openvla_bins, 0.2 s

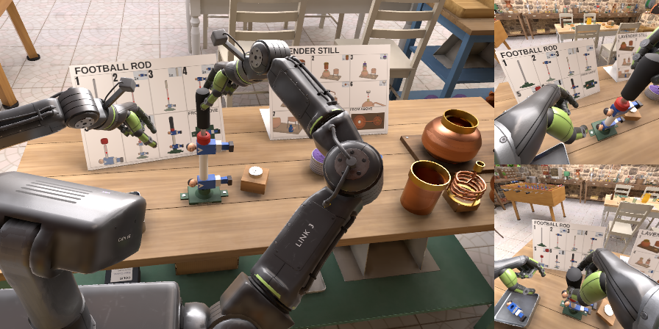R -100 -151 968, -59 67 44, -16 -64 75, 16, tips 16 26 124, 15 69 125, 7 45 63, -10 43 56, -22 41 51. L -230 -70 1006, 54 58 61, 17 63 -76, 25, tips 15 -19 124, 15 -75 125, 6 -44 74, -10 -40 66, -22 -39 60. Base. Camera 1609, 6 -76 -65

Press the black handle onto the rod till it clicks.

127 137 136 128 128 128 1 129 135 124 130 121 124 128 128 129 128 128 129 128 128 128 128 128 128 128 128 128 68 128 128 128 128 128 128 128 128 128 128 128 128 128 128 128 128 128 128
